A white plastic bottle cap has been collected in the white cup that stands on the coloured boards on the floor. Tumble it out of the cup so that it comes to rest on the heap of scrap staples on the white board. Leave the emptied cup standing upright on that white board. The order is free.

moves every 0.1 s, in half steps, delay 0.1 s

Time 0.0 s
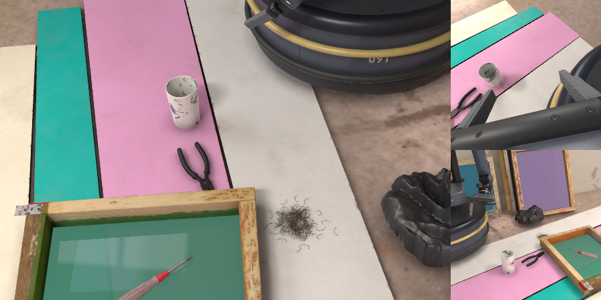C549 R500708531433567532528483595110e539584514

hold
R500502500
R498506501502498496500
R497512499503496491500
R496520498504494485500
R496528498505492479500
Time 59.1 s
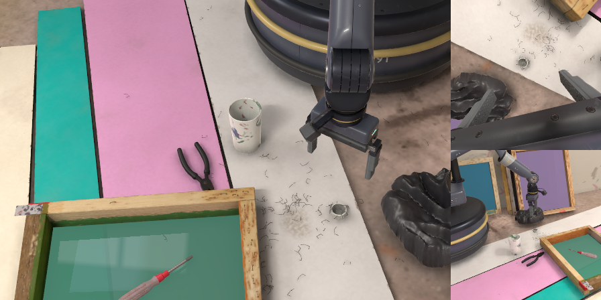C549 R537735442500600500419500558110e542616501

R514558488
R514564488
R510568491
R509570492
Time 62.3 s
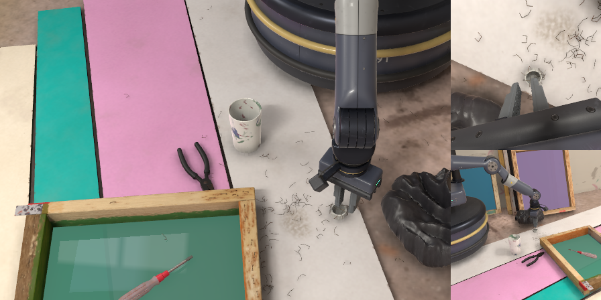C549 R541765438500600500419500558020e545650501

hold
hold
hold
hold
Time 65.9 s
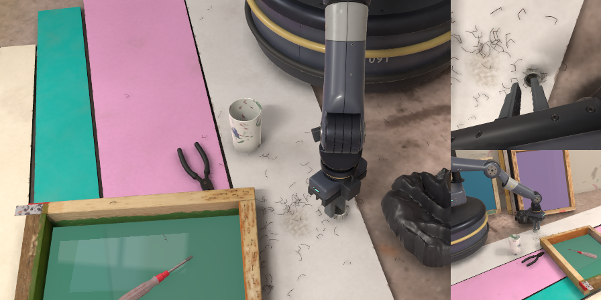C549 R536768438500600500579500562020e542655502

hold
hold
hold
hold
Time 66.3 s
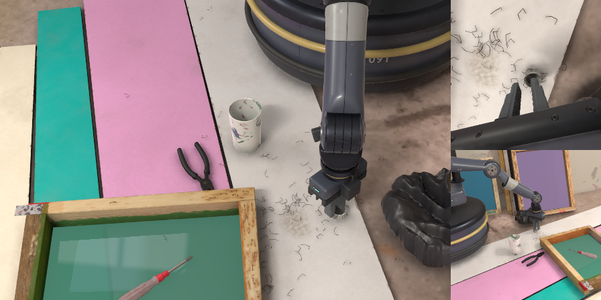C549 R536768438500600500579500562020e542655502

hold
hold
hold
hold
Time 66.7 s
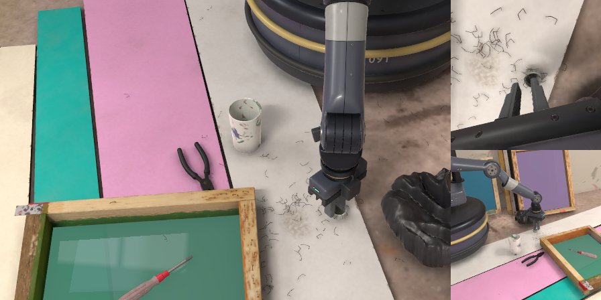C549 R536768438500600500579500562020e542655502

hold
hold
hold
hold
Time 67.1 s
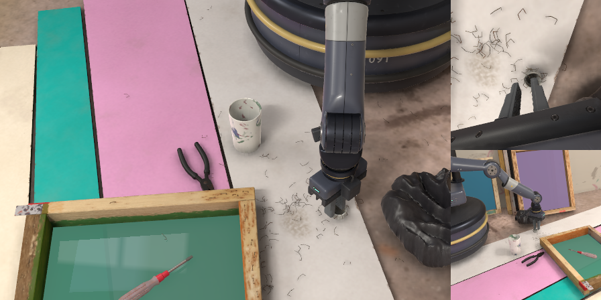C549 R536768438500600500579500562020e542655502

hold
hold
hold
hold
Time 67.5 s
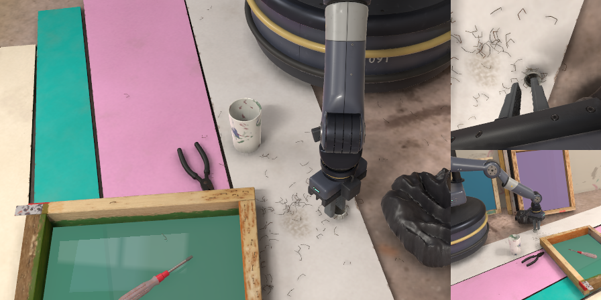C549 R536768438500600500579500562020e542655502

hold
hold
hold
hold
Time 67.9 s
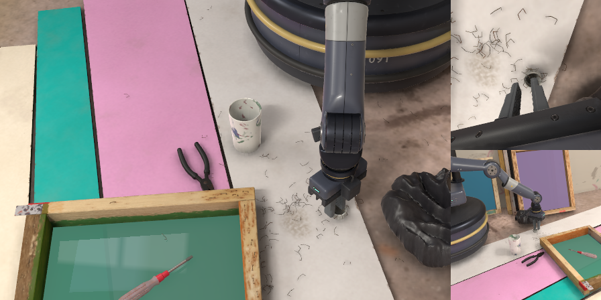C549 R536768438500600500579500562020e542655502

hold
R500508500
R499516498
R499518498
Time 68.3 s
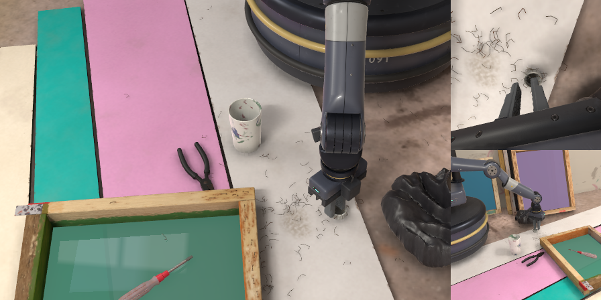C549 R536768438500600500579500562020e542656503

R498516497
R499514498
R500512500
hold
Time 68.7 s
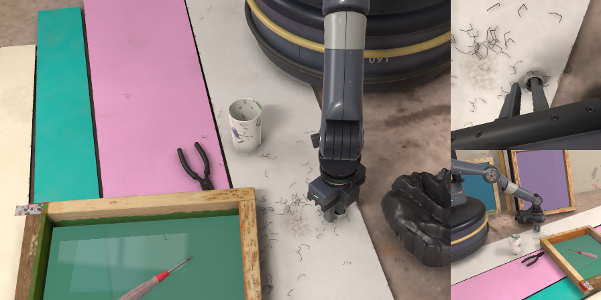C549 R535772438500600500579500562020e542663505

hold
R500500500500500500497
hold
R500500500500500500497
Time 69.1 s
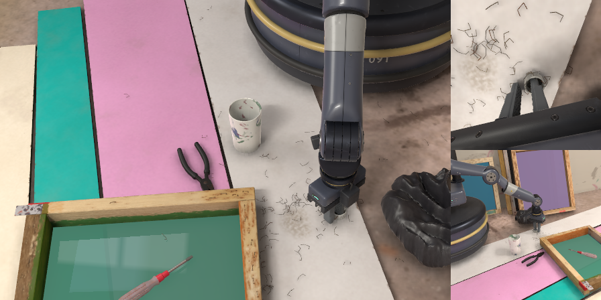C549 R536773438500600500579500562017e542665505

hold
R502500499499500498497
hold
R499498498500500500497
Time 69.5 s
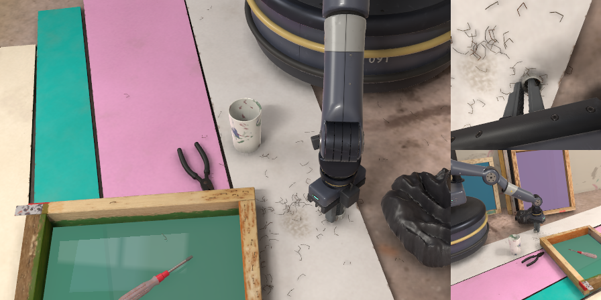C549 R536774438500600500579500562011e542665505

hold
R499500503500500500497
hold
hold
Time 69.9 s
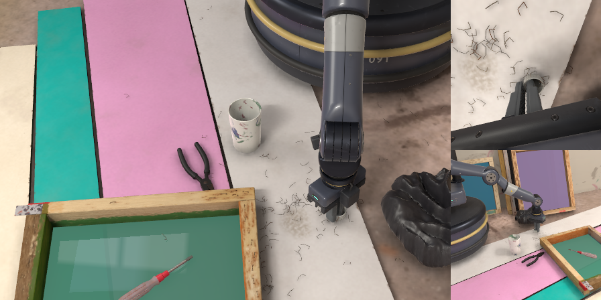C549 R536773438500600500579500562006e542665505

R500500500500500500506
hold
hold
hold
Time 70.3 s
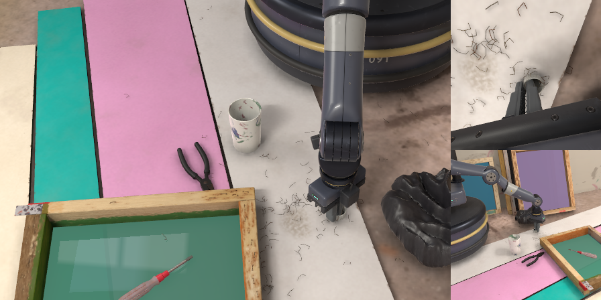C549 R536773438500600500579500562006e542664505

hold
hold
hold
hold
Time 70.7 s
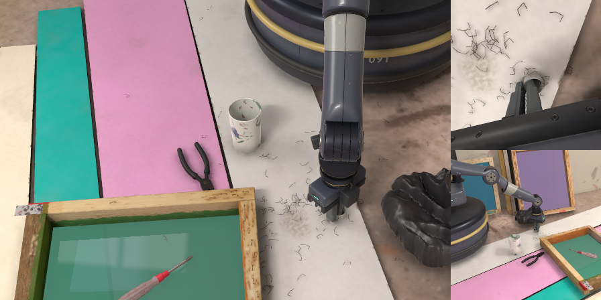C549 R536773438500600500579500562006e542664505

hold
hold
hold
hold
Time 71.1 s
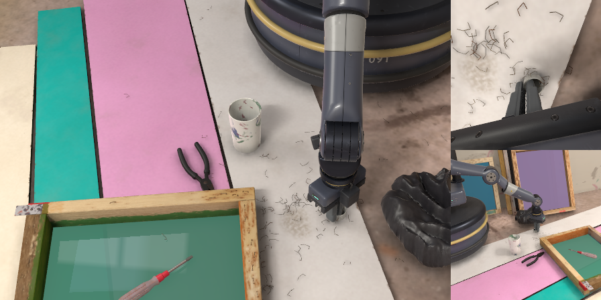C549 R536773438500600500579500562006e542664505

hold
hold
hold
hold
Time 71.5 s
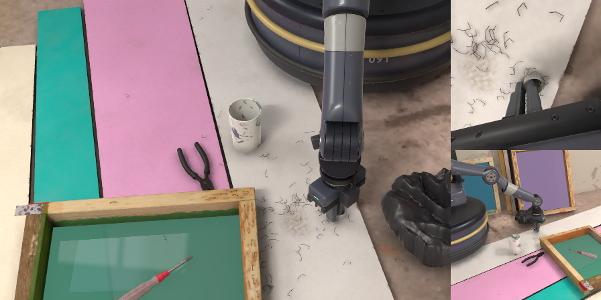C549 R536773438500600500579500562006e542664505

hold
hold
hold
hold
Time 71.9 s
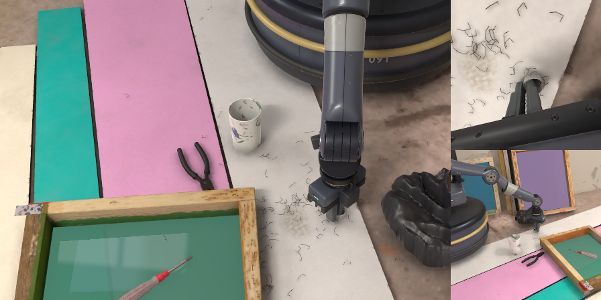C549 R536773438500600500579500562006e542664505

hold
hold
hold
hold
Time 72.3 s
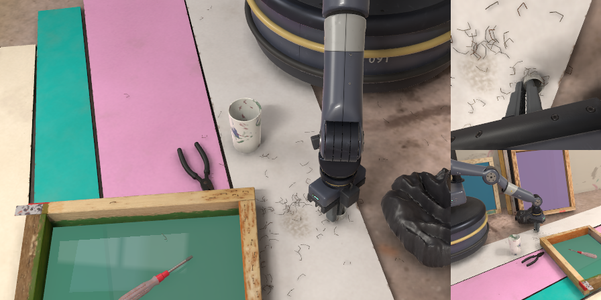C549 R536773438500600500579500562006e542664505

hold
hold
hold
hold
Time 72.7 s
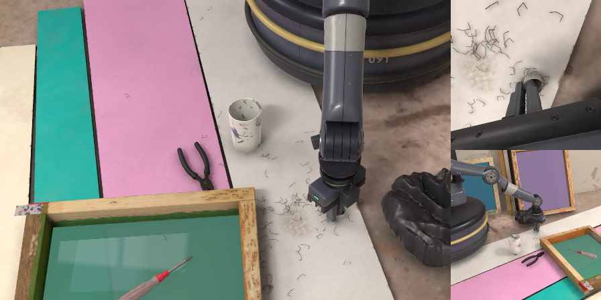C549 R536773438500600500579500562006e542664505

hold
hold
R497478502
R493452507
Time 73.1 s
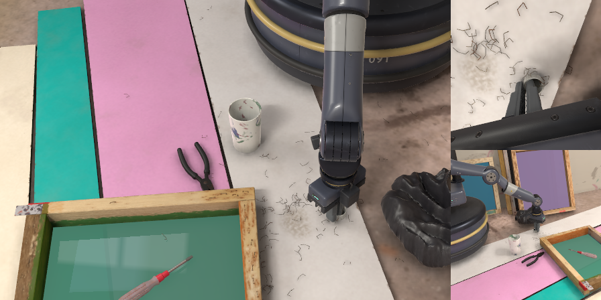C549 R536773438500600500579500562006e542664505

R488430515
R482424527500498500500
R472418533500492500500
R467420541502486499500
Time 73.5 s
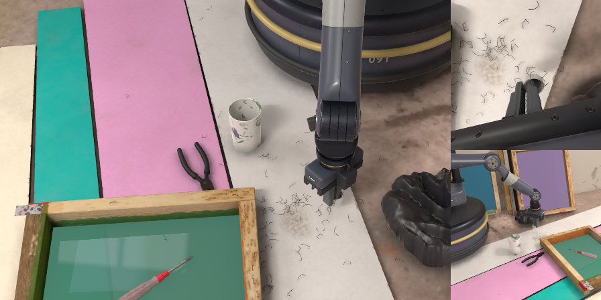C549 R534763440500600500579500562006e540642500

R461428550502478499500
R458434555500470500500
R454446557500466500500
R453456558501462502500
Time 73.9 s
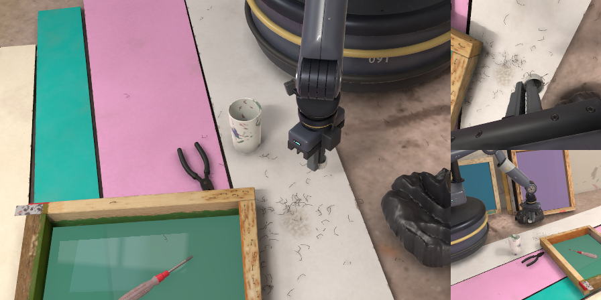C549 R526746450500600500570500572006e534619502

R453466556503462501500
R455470555502462499500
R456478553500462500500
R456484553500462500500
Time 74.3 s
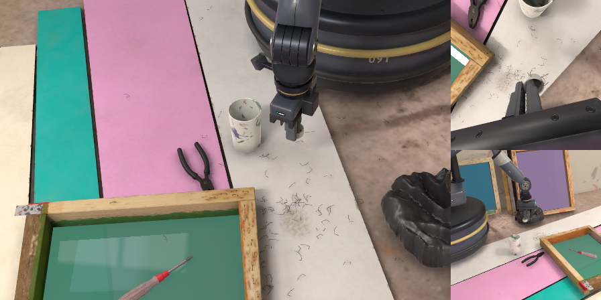C549 R516737462500600500547500588006e527606507

R456488553500462500500
R456492553500462500500
R456498553500462500500
R457502551500464500500
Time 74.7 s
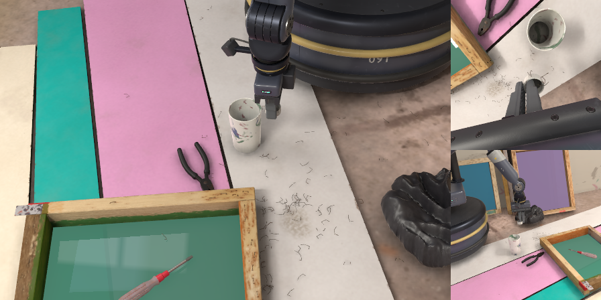C549 R505733475500600500516500599006e520600512

R456510553500464500500
R458518552500468500500
R467526541500478500500
R477530527500486500500
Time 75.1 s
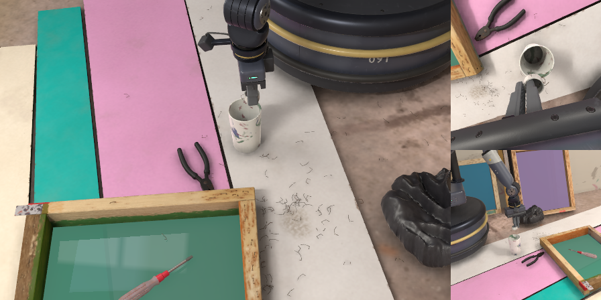C549 R497735485500600500492500600006e511599517

R488520515
hold
hold
R500500500
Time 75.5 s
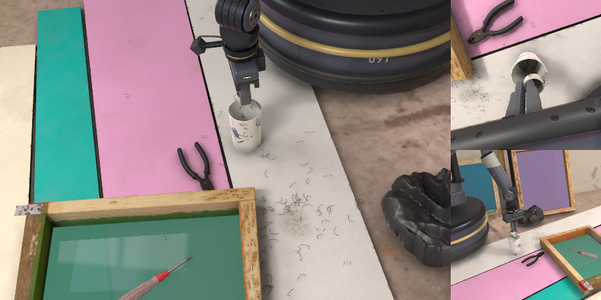C549 R493739490500600500483500599006e508602517

hold
hold
hold
hold
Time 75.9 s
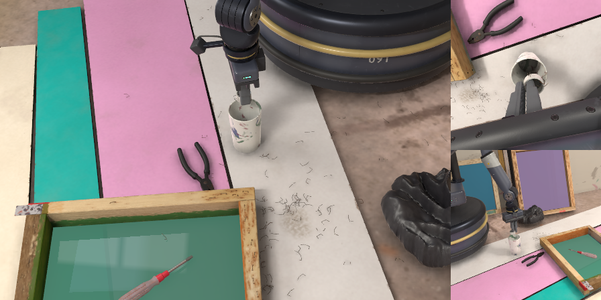C549 R493739490500600500484500599006e508602517

hold
hold
hold
hold
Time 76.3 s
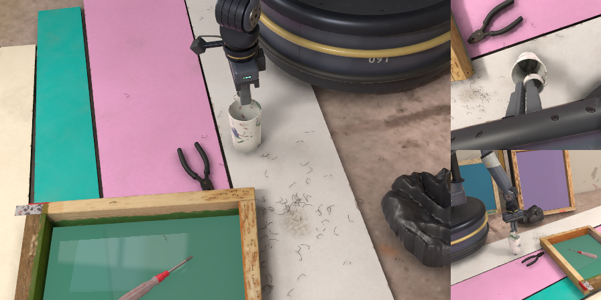C549 R493739490500600500484500599006e508602517

hold
hold
hold
hold
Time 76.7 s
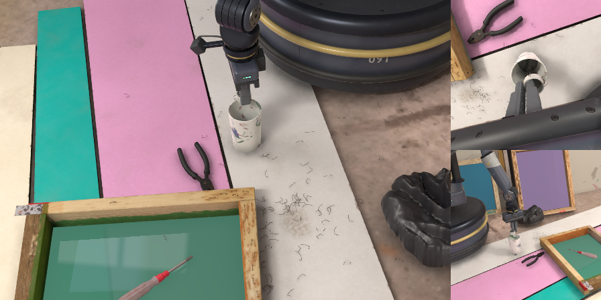C549 R493739490500600500484500599006e508602517

hold
hold
hold
hold
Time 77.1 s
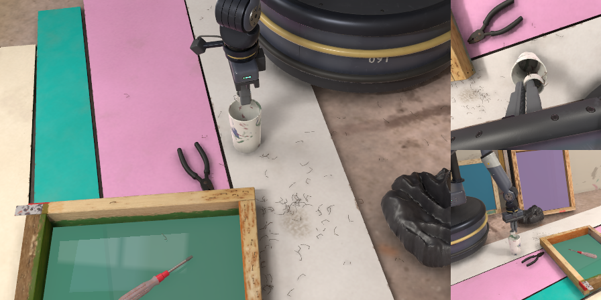C549 R493739490500600500484500599006e508602517

hold
hold
hold
hold
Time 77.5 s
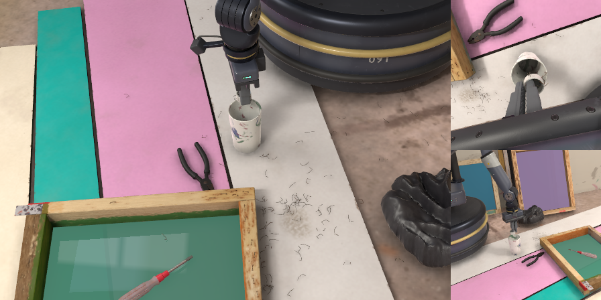C549 R493739490500600500484500599006e508602517

hold
hold
hold
hold
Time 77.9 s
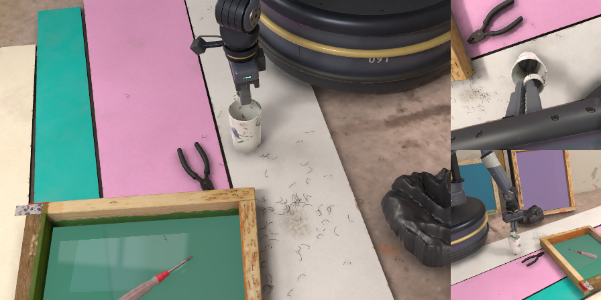C549 R493739490500600500484500599006e508602517

hold
hold
R498518501
R497534499
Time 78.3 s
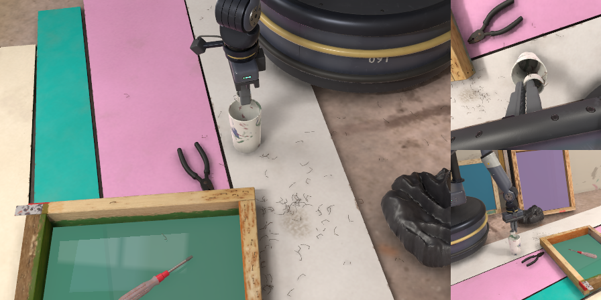C549 R493739490500600500484500599006e508602517

R500546500
R500552500
R499554498
R499554498
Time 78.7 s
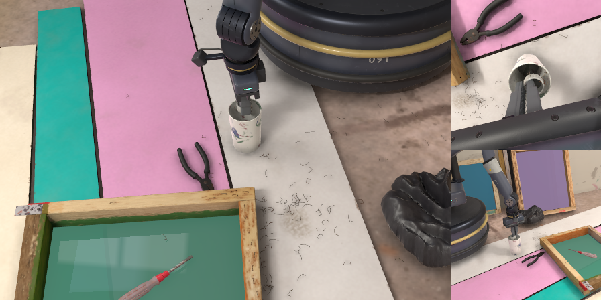C549 R492748490501600500484500599006e506610515

R500554500
R500554500
R500548500
R500540500
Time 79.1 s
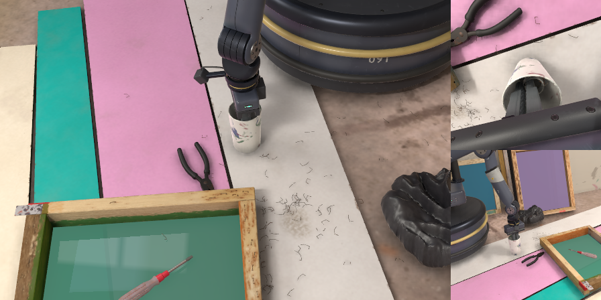C549 R492760490501600500484500599006e505621513

R500530500
R500524500501500502510
R500514500501500502508
hold
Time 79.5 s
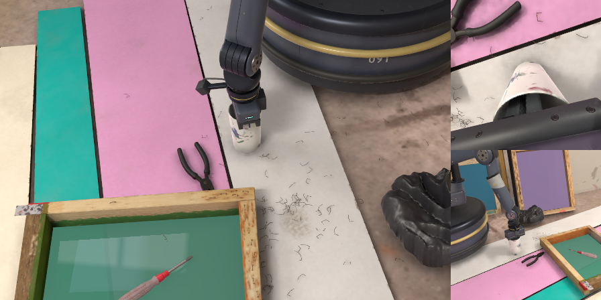C549 R492767490500600500484500599007e505628512

hold
hold
hold
hold
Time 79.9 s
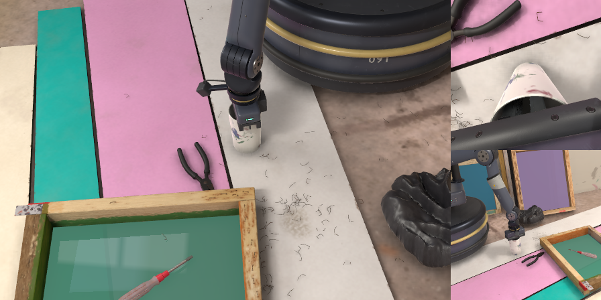C549 R492768490500600500484500599014e505629512

hold
hold
hold
hold
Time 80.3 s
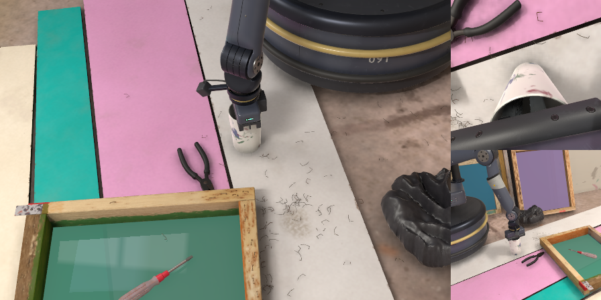C549 R492768490500600500484500599014e505629512

hold
hold
R500498500
R498480501
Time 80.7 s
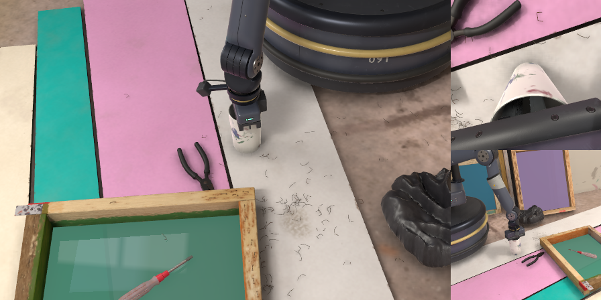C549 R492768490500600500484500599014e505629512

R498458501499500498500
R498440501
R499426503
R499420503
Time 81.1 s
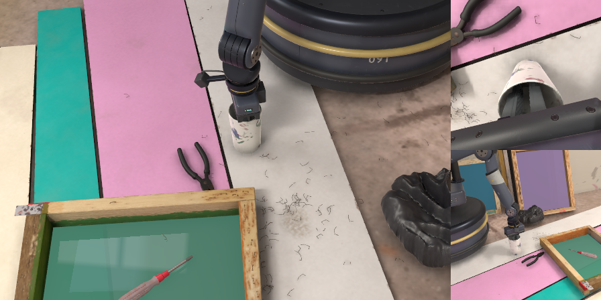C549 R492762490500600500484500599014e505621513

R499416503
R501422504
R499424503500500500540
R499438503500500500540
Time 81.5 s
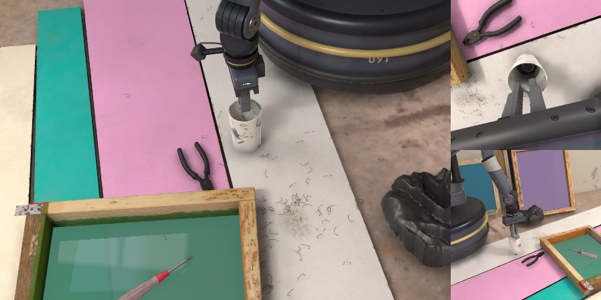C549 R492742491500600500484500599014e507604517

R499452503500500500540
R498472501502500499540
R500492500502500499540
R500500500500500500540
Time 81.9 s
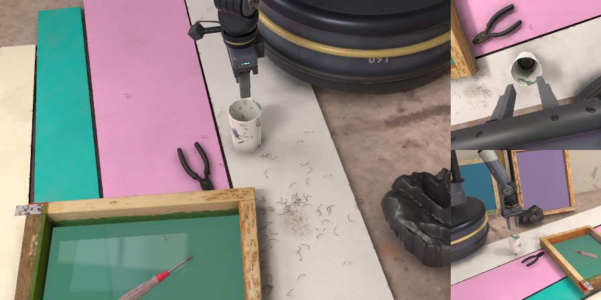C549 R492731491500600499484500599038e509595520

R500502500500500500540
R500500500500500500540
R500500500500500500540
R500500500500500500532
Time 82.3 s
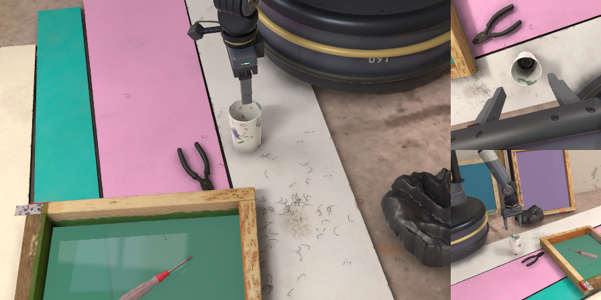C549 R492731491500600500484500599078e509595520

hold
hold
hold
hold
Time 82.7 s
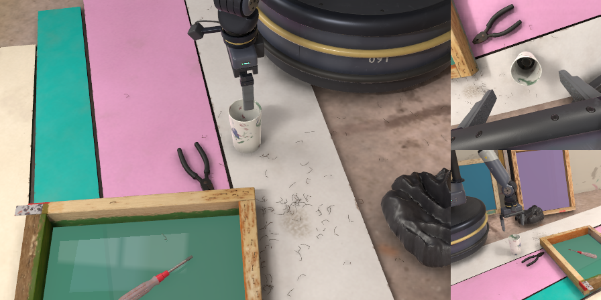C549 R492731491500600500484500599110e509595520

hold
hold
R496502501498498501500
R483506504498492504500
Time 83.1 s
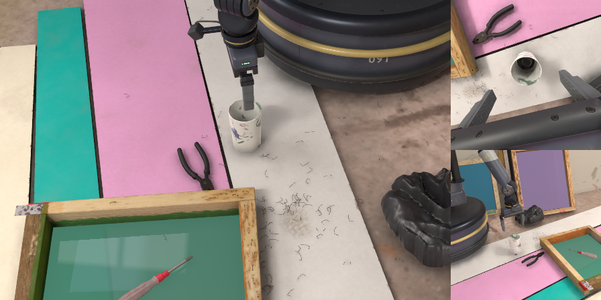C549 R492731491500600500484500599110e509595520

R467510505495482511500
R453514505492472517500
R444516506491460523500
R442516503490452524500
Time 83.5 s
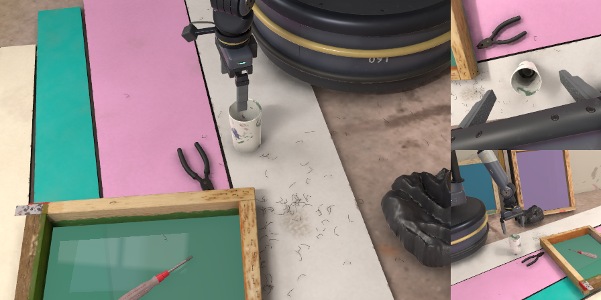C549 R487733492494600497474502597110e507596521

R444518499486444526500
R452516494483436526500
R466514489482428524500
R484514487482426519500
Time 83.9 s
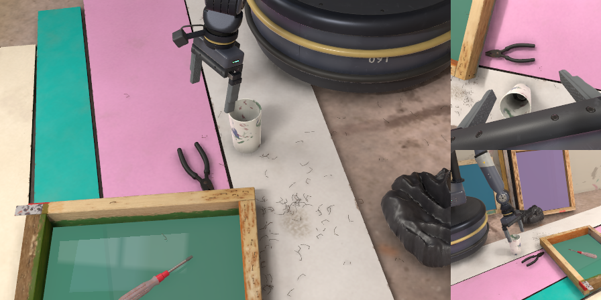C549 R474737492479596480434501575110e501600523

R504512485480424516500
R525508488478426510500
R543504493477428506500
R555502499478434503500
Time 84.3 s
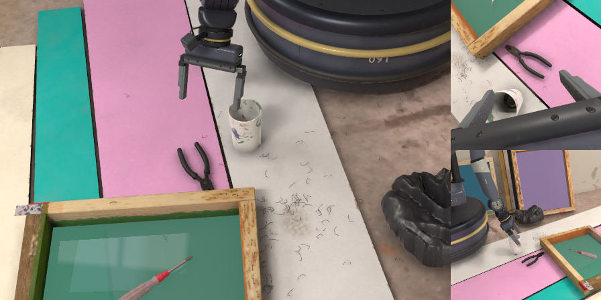C549 R474739489484589458406499534110e493604527

R560500508478442500500
R556498511481452496500
R548496511485462496500
R536496510491474497500
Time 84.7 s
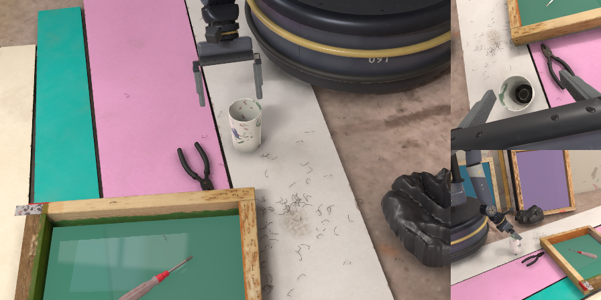C549 R487739490509580441401499484110e488608531

R522496507493486497500
hold
hold
hold
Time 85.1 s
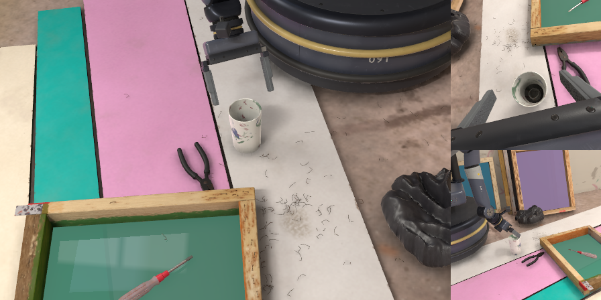C549 R492738491518577438404500472110e486609533

hold
hold
hold
R500500500500498500500
